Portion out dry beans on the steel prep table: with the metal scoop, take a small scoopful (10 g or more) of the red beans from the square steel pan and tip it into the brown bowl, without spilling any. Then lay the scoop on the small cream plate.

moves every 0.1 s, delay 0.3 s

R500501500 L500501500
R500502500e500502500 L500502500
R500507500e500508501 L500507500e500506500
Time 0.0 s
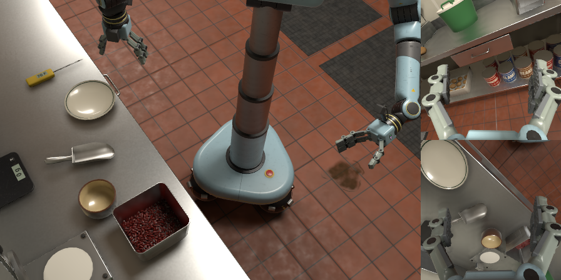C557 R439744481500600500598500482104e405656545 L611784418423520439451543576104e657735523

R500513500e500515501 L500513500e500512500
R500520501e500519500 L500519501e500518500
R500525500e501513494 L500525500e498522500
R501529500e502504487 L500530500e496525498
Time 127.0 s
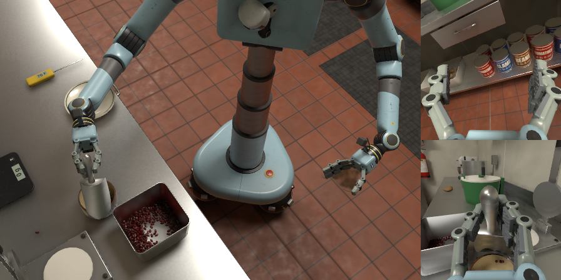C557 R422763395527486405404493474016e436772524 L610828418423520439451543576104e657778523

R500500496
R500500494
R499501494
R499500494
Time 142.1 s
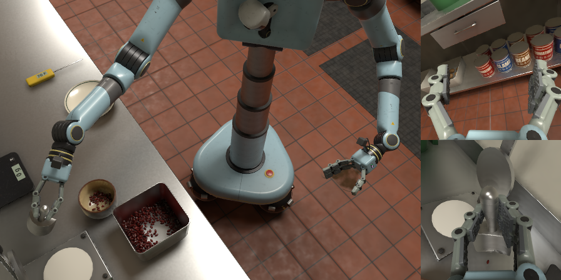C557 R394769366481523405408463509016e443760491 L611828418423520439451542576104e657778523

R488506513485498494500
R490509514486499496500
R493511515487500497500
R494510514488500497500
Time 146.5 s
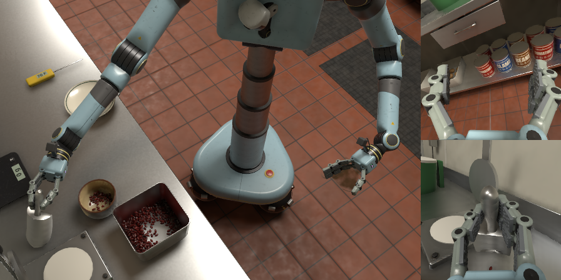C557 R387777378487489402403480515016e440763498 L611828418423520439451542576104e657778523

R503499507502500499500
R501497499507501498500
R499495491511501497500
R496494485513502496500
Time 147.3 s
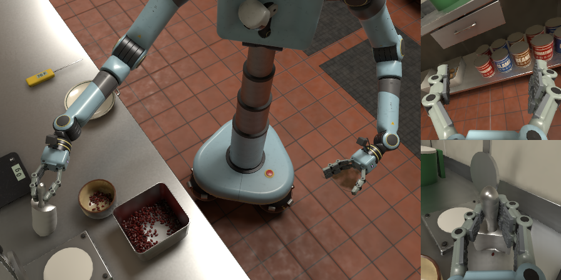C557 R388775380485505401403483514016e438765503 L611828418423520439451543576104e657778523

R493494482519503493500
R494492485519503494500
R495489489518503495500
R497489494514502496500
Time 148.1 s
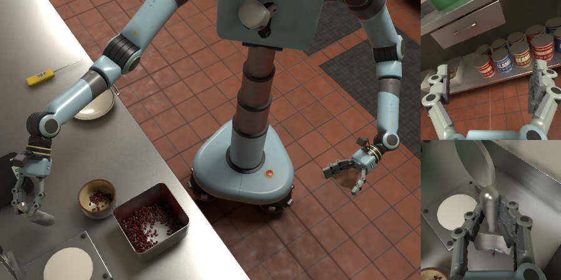C557 R383768368483550415401492515016e438744482 L611828418423520439451542576104e657778523

R500500500
hold
hold
hold
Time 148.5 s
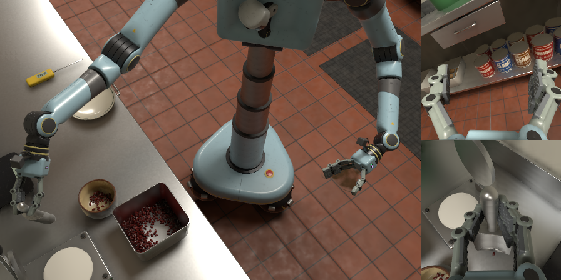C557 R383768368483551415401493515016e438743482 L610828418423520439451542576104e657778523

hold
hold
R507490503501498499500
R514480505501495498500
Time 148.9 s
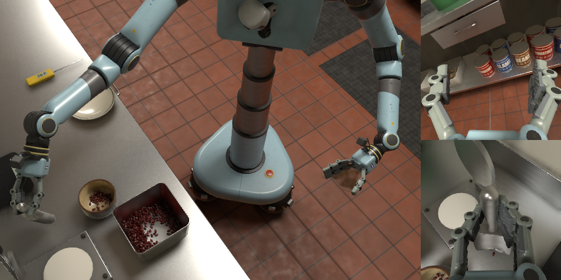C557 R383768368483550415401493515016e438743482 L610828418423520439451543576104e657778523

R522472507502493497500
R527471508502491497500
R533475510501489498500
R538483513500488499500
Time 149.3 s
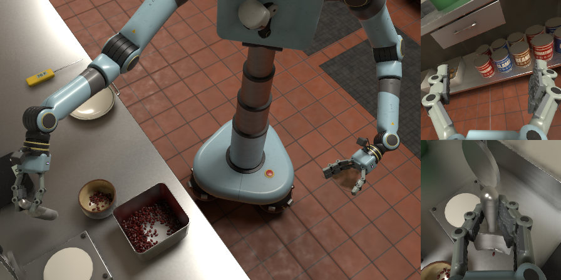C557 R388762369489552415401495510016e437745484 L610828418423520439451543576104e657778523

R541489516499487500500
R542492517499487500500
R542496519498487500500
R540500520497487499500
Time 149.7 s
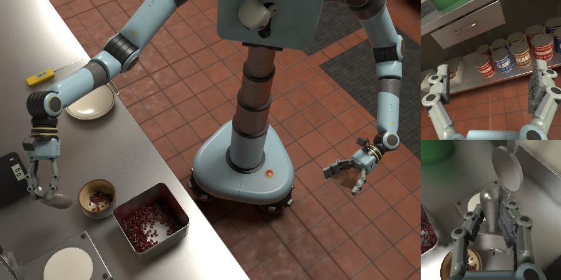C557 R402754374502553415400496495016e436751489 L610828418423520439451542576104e657778523

R534503519497488499500
R527503515497491499500
R516502508498494500500
R507501503
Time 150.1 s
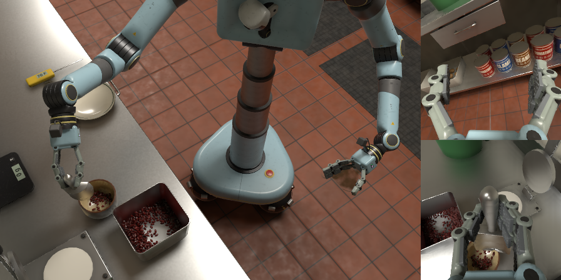C557 R418753381516550415402496479016e435758498 L611828418423520440451542576104e657778523

hold
hold
hold
R501505506496498500500
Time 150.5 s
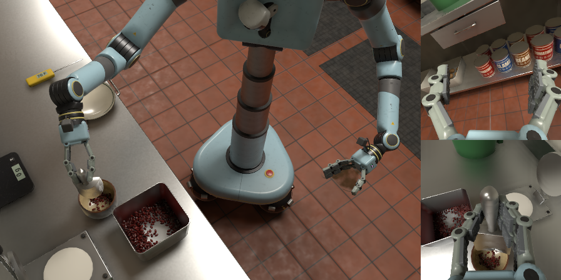C557 R422753383521549415404495474016e435760500 L610828418423520439451543576104e657778523

R503510512491495499500
R503515518488493499500
R503515520486492500500
R505513520486492501500
R506509519486492502500
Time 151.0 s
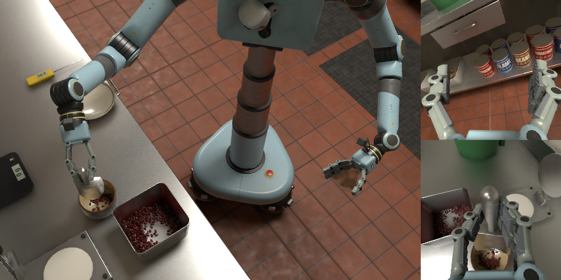C557 R423756386525542413405494470016e432763508 L611828418423520440451542576104e657778523

R505507519486492503500
R504508519486492503500
R504509520486492503500
R504510519486492503500
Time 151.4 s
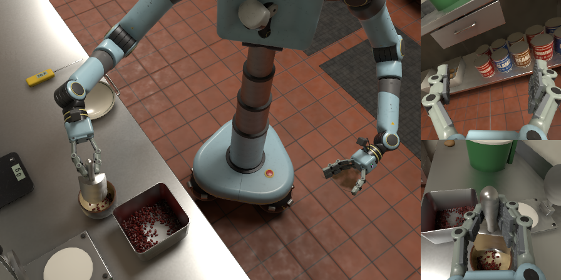C557 R425760394534525409409485462016e430765521 L611828418423520440451542576104e657778523

R503509519486492504500
R503507519486492504500
R502506519485492504500
R502507518485493504500
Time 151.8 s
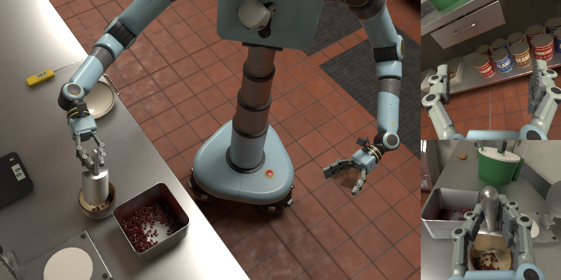C557 R426764402543509410414473456016e429766529 L610828418423520440451543576104e657778523

R502509517485493504500
R502509516486493504500
R500508515487493503500
R500507512489494503500
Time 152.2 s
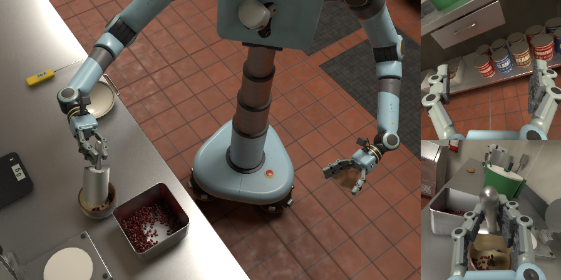C557 R427767409552494415421459455016e430768531 L610828418423520439451543576104e657778523

R501505507493497502500
R501502502
hold
hold
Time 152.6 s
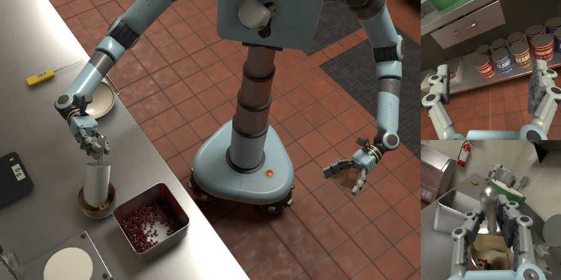C557 R427770415560482422427448456016e431769529 L610828418423520439451543576104e657778523

R503488502501498501500
R508476505503496502500
R515473511506492505500
R521479517509489507500
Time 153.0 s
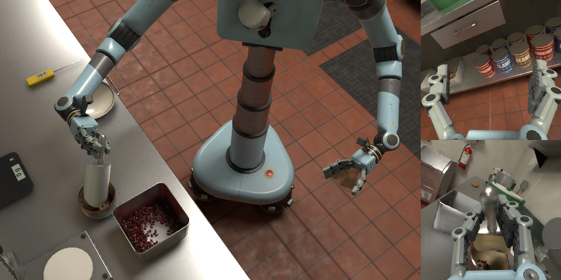C557 R427769415560482422428447456016e431769529 L610828418423520439451542576104e657778523

R523485520511487508500
R523490521512487509500
R522493522513488509500
R520495522513489510500
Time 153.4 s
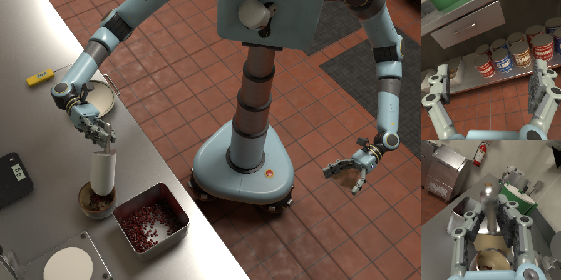C557 R436759422573500431441448438016e424762535 L610828418423520439451543576104e657778523

R518497523514490510500
R516500524514491510500
R514501524514492510500
R512502524514492511500
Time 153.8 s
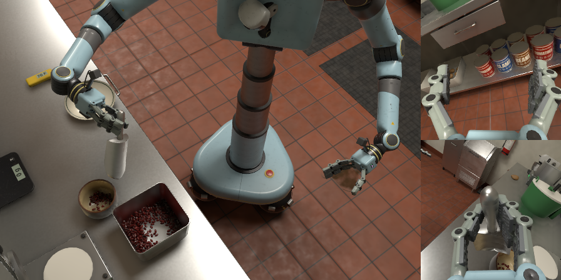C557 R443757430580520443456454423016e418754539 L611828418423520439451543576104e657778523

R509504524514493512500
R507505525514494512500
R505506525515495512500
R503507525515496513500
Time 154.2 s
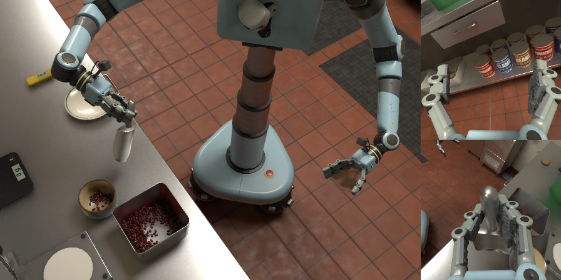C557 R448758439580542457471465411016e414747542 L610828418423520439451543576104e657778523

R501509524514497513500
R499511525513498514500
R496514525513499514500
R493516525513499515500
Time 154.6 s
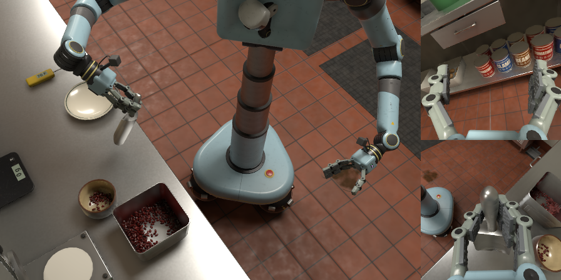C557 R450761449572563472481480404016e411740543 L610828418423520439451543576104e657778523

R491518524512500515500
R490519523512501516500
R489521523511502516500
R487522522510502516500
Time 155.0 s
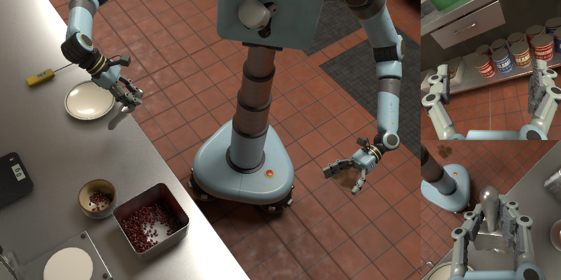C557 R447768460555583487484496401016e409735546 L610828418423520439451542576104e657778523

R485524521509503517500
R483525520509503518500
R481527520508504518500
R480528519507505518500
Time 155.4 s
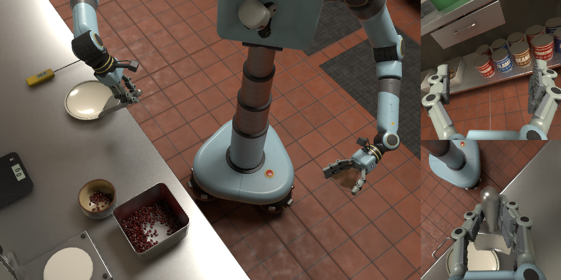C557 R442776468537593497480504402016e408732548 L610828418423520439451543576104e657778523

R480528518505505518500
R480527517504505518500
R480526515503505519500
R481524514502506518500
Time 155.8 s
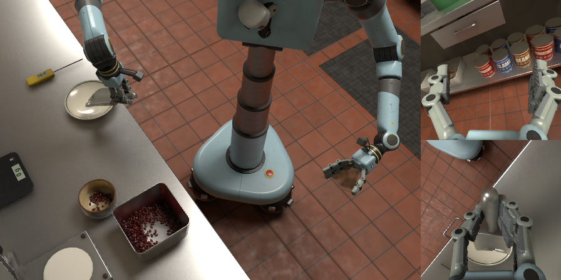C557 R434787475513599504472508404016e409735550 L610828418423520439451543576104e657778523

R485519511501505515500
R489514508501504512500
R494508504500502507500
hold
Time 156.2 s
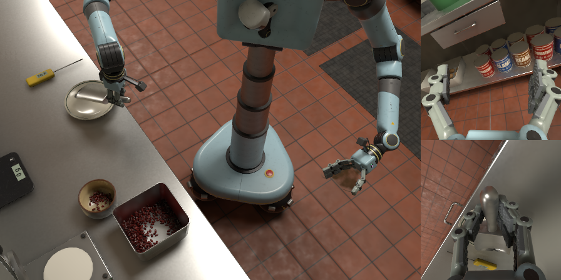C557 R427797481489599507464503407016e413742554 L610828418423520439451543576104e657778523

hold
hold
R500501500
R500503500
